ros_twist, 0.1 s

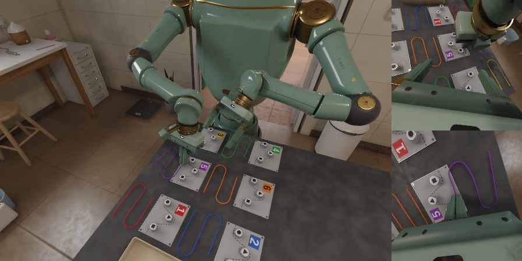R 532 -3 820, 26 -2 -96, -12 -99 -1, 1. L 427 72 888, 66 -30 -68, -42 -91 0, 110. Camera 896 276 1374, -63 -39 -67, -49 87 -4

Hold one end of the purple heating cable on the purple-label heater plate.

right_twist: {linear: {x: -0.005, y: 0.002, z: -0.024}, angular: {x: 0.00, y: 0.00, z: 0.00}}
right_gripper: {position: 0.000}
left_twist: {linear: {x: 0.000, y: 0.000, z: 0.000}, angular: {x: 0.00, y: 0.00, z: 0.00}}
left_gripper: {position: 0.110}
